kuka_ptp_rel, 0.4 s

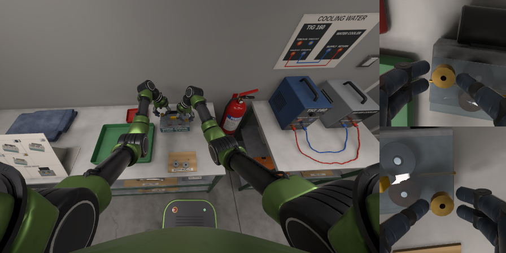R joints -19 38 58 33 -87 104, 649 24 963, 1 -10 -100, 10 -99 10, 30, tips 0 -24 145, 12 23 146, -12 23 146. L joints 2 39 57 34 -93 95, 696 191 965, 0 10 -99, 7 -99 -10, 30, tips 0 24 145, 12 -23 146, -12 -23 147. Torso joints 731. Base. Head 0 57. Camera 106 1 1724, 54 0 -84, 0 -100 0

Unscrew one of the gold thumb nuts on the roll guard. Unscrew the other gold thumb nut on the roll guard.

R: PTP_REL {A1 -2.54, A2 -4.62, A3 7.48, A4 -18.99, A5 14.92, A6 43.54}
L: PTP_REL {A1 -1.64, A2 8.98, A3 -16.99, A4 -11.68, A5 -13.63, A6 -40.63}
L: GRIP(30.4)
